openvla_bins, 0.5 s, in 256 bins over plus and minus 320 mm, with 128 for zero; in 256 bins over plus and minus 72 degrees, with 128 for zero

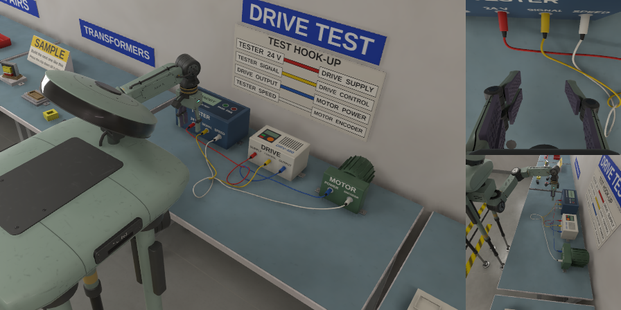R -162 -117 1670, -3 77 64, 81 39 -44, 60. Base. Camera 1053, 5 -80 -60

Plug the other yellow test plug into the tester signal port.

125 129 124 128 128 128 127 128 128 128
